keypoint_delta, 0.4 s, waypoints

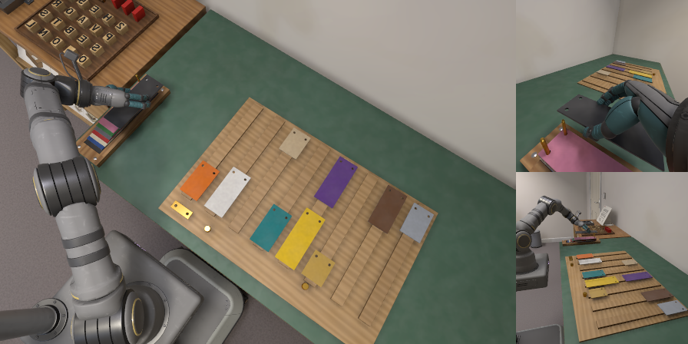R -289 743 482, 38 75 53, 88 -11 -47, 49, tips 13 6 105, 18 65 105, 4 72 106. Base. Camera 1702, 4 94 34, 100 -4 0

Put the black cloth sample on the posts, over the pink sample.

R461509529514498493488501507t499507500i500500500m500493499 B500500500
